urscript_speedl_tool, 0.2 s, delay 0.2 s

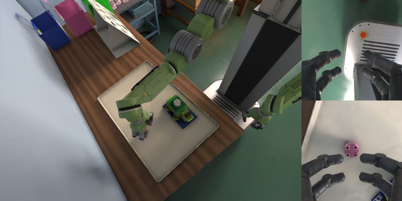R -147 702 202, 0 100 0, 36 0 93, 25, tips 18 -20 131, 18 21 130, -18 20 130, -18 -20 130. L 436 957 282, 0 100 0, -71 0 70, 40, tips 18 28 146, 18 -28 146, -18 -28 146, -18 28 146. Base. Camera 1516, -15 89 43, 99 17 0

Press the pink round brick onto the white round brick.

speedl(in_tool([-0.002, 0.000, 0.074, 0.00, 0.00, 0.00]), a=5) # right
rq_move(204) # right
set_thumb([0.000, 0.000, 0.000]) # right
set_index([0.000, 0.000, 0.000]) # right
set_middle([0.000, 0.000, 0.000]) # right
set_ring([0.000, 0.000, 0.000]) # right
speedl(in_tool([0.000, 0.000, 0.000, 0.00, 0.00, 0.00]), a=5) # left
rq_move(174) # left
set_thumb([0.000, 0.000, 0.000]) # left
set_index([0.000, 0.000, 0.000]) # left
set_middle([0.000, 0.000, 0.000]) # left
set_ring([0.000, 0.000, 0.000]) # left
set_base([0.000, 0.000, 0.00])
